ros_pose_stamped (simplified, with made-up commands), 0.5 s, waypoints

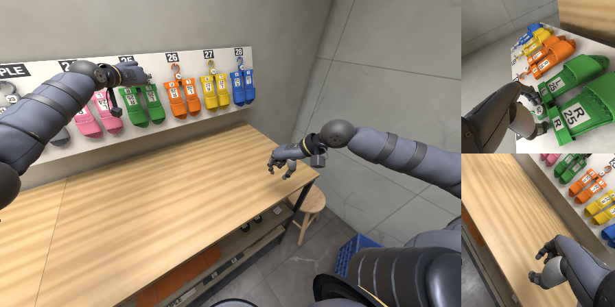R 409 -328 133, 0 0 -100, 82 58 0, 16, tips 15 25 125, 15 68 126, 7 43 75, -10 40 66, -21 39 59. L 869 71 366, 95 15 -28, -16 99 -2, 42, tips 15 -17 124, 23 -74 125, 6 -74 125, -10 -42 60, -21 -40 54. Base. Head -22 40. Camera 129 -32 537, 71 -29 -64, -38 -93 0
right_pose: {position: {x: 0.4093, y: -0.3283, z: 0.1329}, orientation: {x: 0.459, y: 0.888, z: 0.001, w: 0.001}}
right_gripper: {position: 0.0158}
right_thumb: {thumb_x: 0.0152, thumb_y: 0.0251, thumb_z: 0.1248}
right_index: {index_x: 0.0152, index_y: 0.0684, index_z: 0.1256}
right_middle: {middle_x: 0.0065, middle_y: 0.0433, middle_z: 0.0745}
right_ring: {ring_x: -0.0099, ring_y: 0.0403, ring_z: 0.0657}
right_little: {little_x: -0.0213, little_y: 0.0394, little_z: 0.0592}
left_pose: {position: {x: 0.8685, y: 0.0713, z: 0.3661}, orientation: {x: -0.070, y: 0.798, z: 0.043, w: 0.597}}
left_gripper: {position: 0.0420}
left_thumb: {thumb_x: 0.0146, thumb_y: -0.0172, thumb_z: 0.1241}
left_index: {index_x: 0.0233, index_y: -0.0740, index_z: 0.1254}
left_middle: {middle_x: 0.0062, middle_y: -0.0744, middle_z: 0.1249}
left_ring: {ring_x: -0.0098, ring_y: -0.0425, ring_z: 0.0596}
left_little: {little_x: -0.0215, little_y: -0.0396, little_z: 0.0543}
base: {forward: 0.0000, left: 0.0000, turn_left: 0.000}
head: {pan: -0.385, tilt: 0.697}

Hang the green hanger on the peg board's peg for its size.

right_pose: {position: {x: 0.4096, y: -0.3285, z: 0.1336}, orientation: {x: 0.459, y: 0.888, z: 0.001, w: 0.001}}
right_gripper: {position: 0.0507}
right_thumb: {thumb_x: 0.0151, thumb_y: 0.0017, thumb_z: 0.1249}
right_index: {index_x: 0.0153, index_y: 0.0921, index_z: 0.1257}
right_middle: {middle_x: 0.0061, middle_y: 0.0436, middle_z: 0.0739}
right_ring: {ring_x: -0.0100, ring_y: 0.0405, ring_z: 0.0652}
right_little: {little_x: -0.0215, little_y: 0.0399, little_z: 0.0589}
left_pose: {position: {x: 0.8304, y: 0.0648, z: 0.3845}, orientation: {x: -0.070, y: 0.798, z: 0.042, w: 0.597}}
left_gripper: {position: 0.0749}
left_thumb: {thumb_x: 0.0148, thumb_y: -0.0013, thumb_z: 0.1241}
left_index: {index_x: 0.0234, index_y: -0.0914, index_z: 0.1254}
left_middle: {middle_x: 0.0062, middle_y: -0.0917, middle_z: 0.1249}
left_ring: {ring_x: -0.0097, ring_y: -0.0405, ring_z: 0.0662}
left_little: {little_x: -0.0208, little_y: -0.0394, little_z: 0.0574}
head: {pan: -0.384, tilt: 0.697}
